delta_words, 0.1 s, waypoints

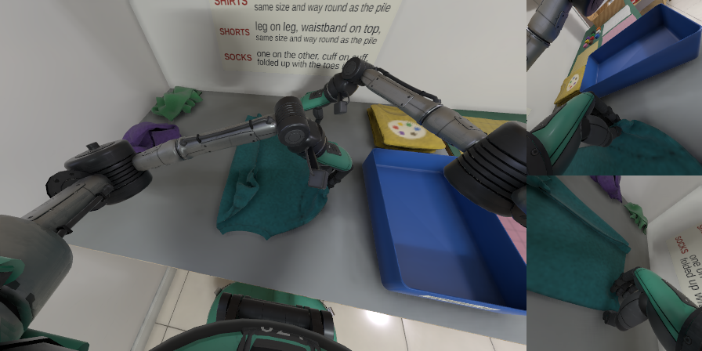R 138 412 502, 7 99 13, -93 2 36, 38, tips 15 20 125, 21 73 125, 4 73 126, -12 74 121, -28 76 109. L 145 379 236, 0 100 0, -99 0 -14, 0, tips 13 -38 124, 22 -50 126, 3 -50 125, -12 -47 122, -27 -49 109. Base. Head 9 43. Camera 429, -3 82 57, 100 3 0

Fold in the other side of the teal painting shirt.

R right 1 down 5 near 1 tipaway 0 open 1t500500500i500501500r500499500l500500500 L right 0 tipaway 0t506467484i497518492m502510495r500499500l500500500 B499500500 E499500
